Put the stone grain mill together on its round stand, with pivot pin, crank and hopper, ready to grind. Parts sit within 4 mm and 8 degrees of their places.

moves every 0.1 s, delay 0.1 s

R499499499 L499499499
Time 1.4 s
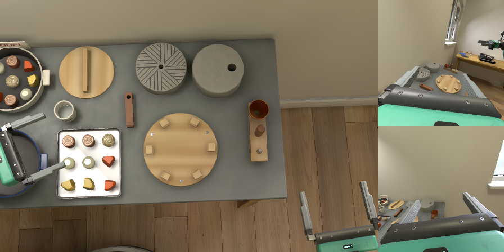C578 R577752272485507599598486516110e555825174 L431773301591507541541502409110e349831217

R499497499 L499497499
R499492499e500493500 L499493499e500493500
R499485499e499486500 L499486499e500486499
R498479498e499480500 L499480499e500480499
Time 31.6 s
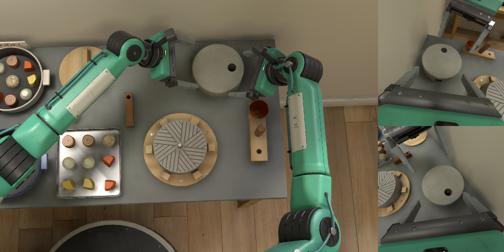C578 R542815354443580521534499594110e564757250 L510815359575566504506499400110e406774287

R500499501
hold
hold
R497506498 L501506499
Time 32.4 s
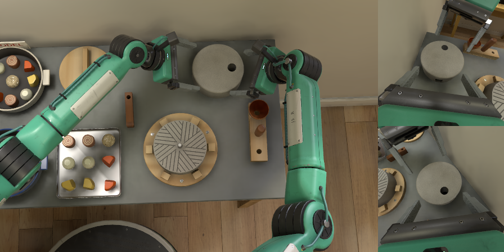C578 R542823355444580522535499594110e559760252 L511824359575566504506499400110e411772286

R497518499 L500518499
R494507499 L502508498
R490501499 L508501497
R489498500 L509499496
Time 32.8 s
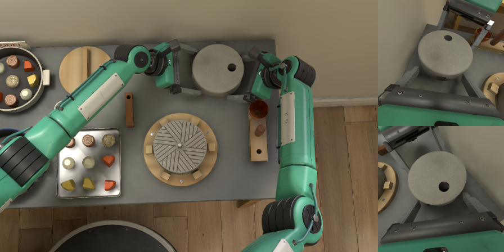C578 R540830355444580522535499594110e557761254 L513831359575566505507500400110e414770286

R489498500 L508498498
R488494500 L508494498
R488489500 L508488498
R486477497 L507477495
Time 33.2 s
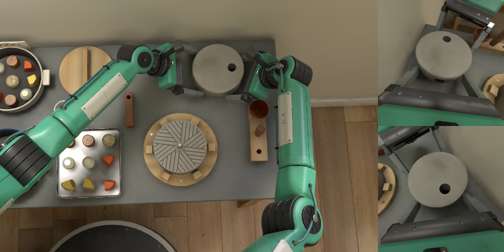C578 R540830355446581522536499593110e558761253 L514831358574567504506499400110e414770286

R484466492501500502500 L505465491501500498500
R479460481e516501479 L500458479e481513494
R474462470501500503500 L495459468501501497500
R470468462501500504500 L491465461
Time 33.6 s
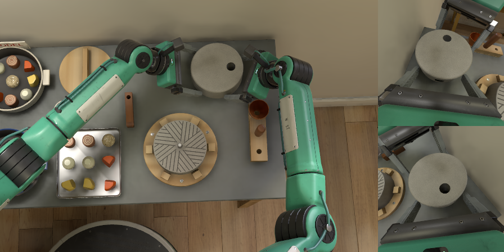C578 R537820350447582523538499593110e567761242 L511821354572569503505499400110e404777283

R469474460501500504500 L490471458501502496500
R469480458 L490477456
R468482457501499503500 L490480455500502496500
R467483456501500504500 L488482454500503496500
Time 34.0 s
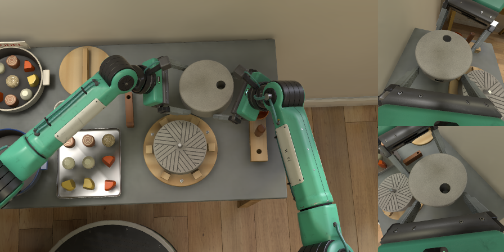C578 R529812333448582524540499592110e576760226 L503814337572569503504500400110e391787273

R467484455 L488482453e478515478
R467486455501499504500 L488484452500503496500e478514478
R467487456501499503500 L488486454e480512477
R470489461 L490487458500503496500e483510478
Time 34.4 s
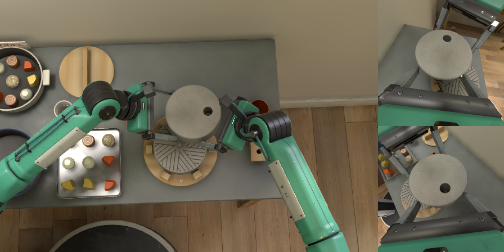C578 R520808315448582526543499590110e582757212 L494810319572569501502499400110e379794263

R473490466501498504500 L493488464e487507481
R477492476 L498490473e492505487
R481493485 L502491481
R485494493 L505492489
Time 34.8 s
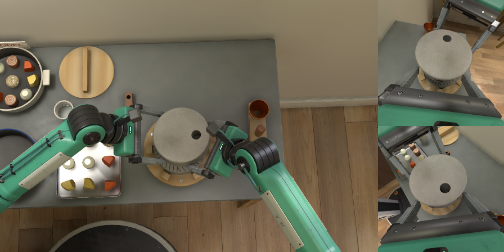C578 R514807302449582526544499590110e584755205 L488808308572569500501499400110e373796257

hold
L508492496501502496500
hold
hold
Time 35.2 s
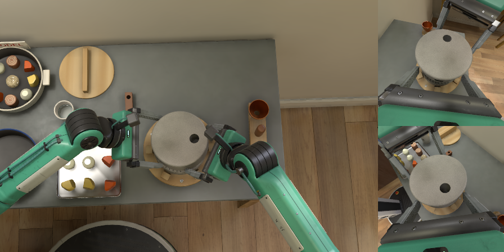C578 R514807302449582526544499590110e585755205 L488809307572569500501499400110e373796256

R488502497504498507500 L508495494503502499500
R488509497506498509500 L508500494505502502500
R489511497505498508500 L508503494504502501500
R489508499503497505500 L508503495
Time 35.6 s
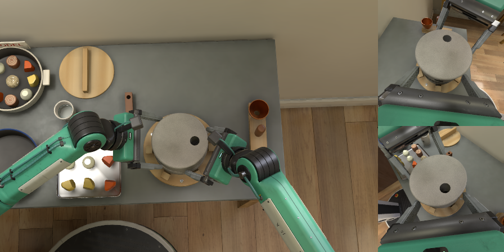C578 R514811301444577530545498589110e584756201 L488811306568573503500503400110e374796257

R488507500 L508504496
R487506500 L507504496
R487504499 L507503496
R488502499 L508501495
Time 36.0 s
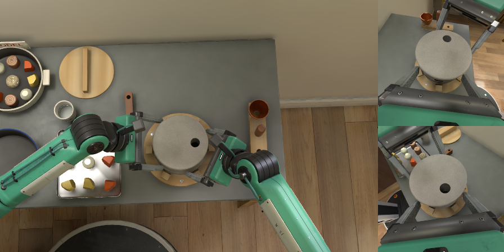C578 R514817301444577530544498590110e583759201 L487816306568573503500503400110e373797255

R488499499
hold
L508495496
hold
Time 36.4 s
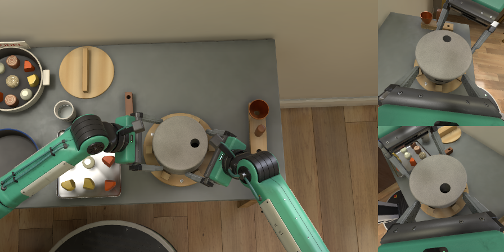C578 R514817301443577530544499590110e582759201 L487817306568573502501503400110e373797255

R489497499 L507495496
R494497499 L503495498
R499497499 L498495500
R504495498 L493493501
R508494497 L488492501
R509493497 L484490501500503500500
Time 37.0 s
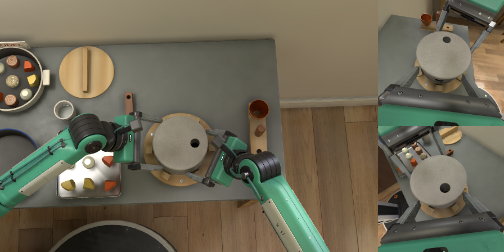C578 R515816301441575530543498590110e583758200 L486815307570571502499503400110e371797255

R508492497 L483487502500506501500e486494515
R509491497500501500500 L484489505500511502500
R511491497500503501460 L486495507500515502460
R514491498501505501460 L488498509500517503460
